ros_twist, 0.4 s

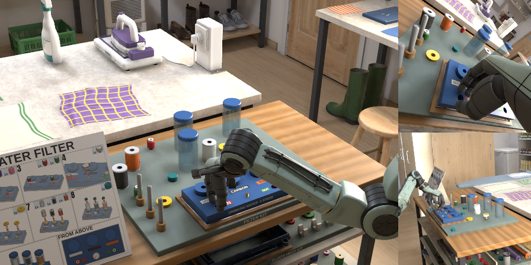R 394 423 71, 2 -3 -100, 100 -8 2, 19, tips 20 37 148, 31 74 150, 8 75 149, -13 50 73. Base. Camera -702 812 927, 83 -26 -49, -29 -96 0

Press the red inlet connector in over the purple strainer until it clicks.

twist: {linear: {x: 0.031, y: 0.017, z: 0.056}, angular: {x: 0.00, y: 0.00, z: 0.04}}
gripper: {position: 0.025}
thumb: {thumb_x: 0.000, thumb_y: -0.009, thumb_z: 0.000}
index: {index_x: 0.000, index_y: 0.014, index_z: 0.000}
middle: {middle_x: 0.000, middle_y: 0.012, middle_z: 0.000}
ring: {ring_x: 0.000, ring_y: -0.003, ring_z: 0.010}
cmd_vel: {linear: {x: 0.000, y: 0.000}, angular: {z: 0.000}}
